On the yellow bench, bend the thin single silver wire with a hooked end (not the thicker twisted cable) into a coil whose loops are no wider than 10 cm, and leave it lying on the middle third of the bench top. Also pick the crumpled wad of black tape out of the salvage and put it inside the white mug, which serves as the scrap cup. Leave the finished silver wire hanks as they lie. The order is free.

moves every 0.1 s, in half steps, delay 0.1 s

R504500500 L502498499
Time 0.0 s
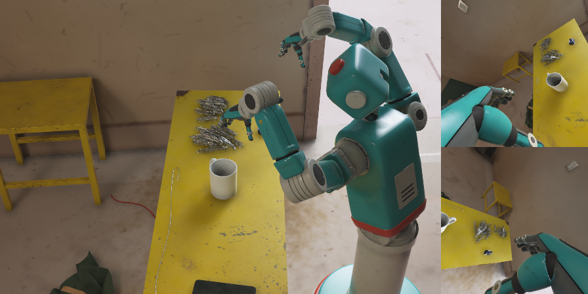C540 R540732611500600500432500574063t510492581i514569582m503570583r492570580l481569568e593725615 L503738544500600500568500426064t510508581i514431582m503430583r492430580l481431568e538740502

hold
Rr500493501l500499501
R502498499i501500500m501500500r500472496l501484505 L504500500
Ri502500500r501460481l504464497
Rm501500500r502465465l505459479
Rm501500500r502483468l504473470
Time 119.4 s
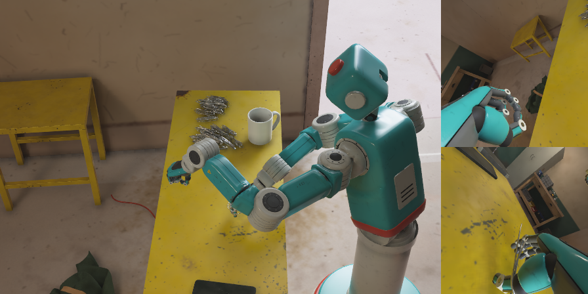C540 R506829564485599495407484467036t510509582i513555583m502556583r492553580l483555572e569790607 L466784547501600500589500454000t510473572i514468572m504471545r493473540l486473536e520767507

Rt500507499i501494500m500495500r500495500l499494500 Lt500517511i499478512m499492526r500502517l502503509
Rt500507499i501494500m500495500r500495500l498494500 Lt499527510i500470509m498473535r499483537l500497527
Rt500506499i501494499m500495499r500495500l498495500 Lt499527505i501471503m499464528r498460537l497476534
Rt500505499i500495499m500496499r500495500l498495500 Lt499520500m499469514r499459523l494456522
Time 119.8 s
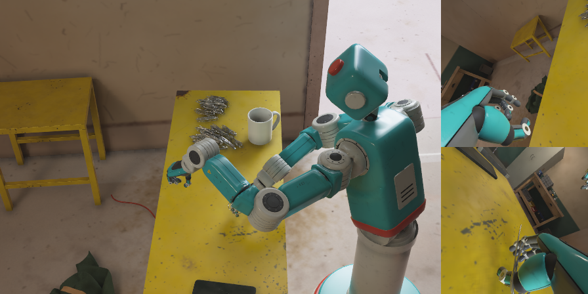C540 R506829564485599495407484467024t510516581i513549583m502550583r492548580l484549572e569790607 L466784547501600500589500454021t511488582i513448584m503465570r493475558l487477546e520767507

Rt500505499i500495499m500496499r500496500l498495500 Li501492498m500480502l495463507
Rm500497500r500497500 Lt500505499r500489499l499480498
Rt500504499r500498500 Lr500493499l500494498
Rt500502500i501499500r500498500l498498500 L504500500m500498500
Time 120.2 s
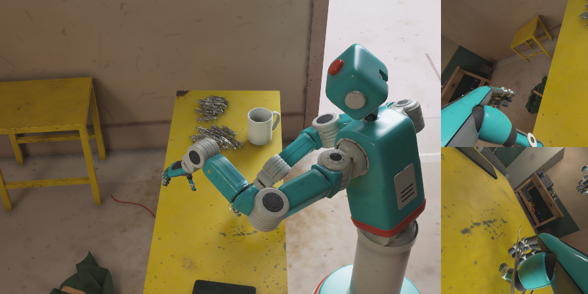C540 R506829564485599495407484467014t511520581i513544582m503545582r492543580l483544572e569790607 L466784547501600500589500454064t510507581i514431582m503432583r492434581l481436570e520767507

Rt499500500r500500501l498500500 L509504501500504500500l500497498
Rt499496501i501502501m500502501r500503500l498502500 L514510503502510499500
Rt499494501i501503501m500503501r500505500l498504500 L520516502502516499500
Rr500505500l498504500 L527522502504522498500
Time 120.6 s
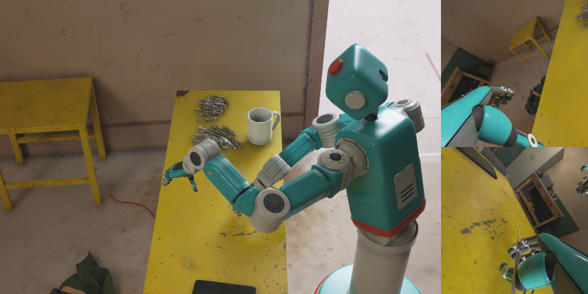C540 R506829564485599495407484467014t511520581i513544582m503544582r492542581l484544572e569790607 L467785548501600501587500451064t510508581i514431582m503430583r492430580l482433569e521767506

Rt499495501i501503501l498504500 L534526503503528497500l499498499
Rt499496501l497504500 L539530505505532496500
Rt500496501 L539534505505532496500
Rl496503500 L539534505505532496500
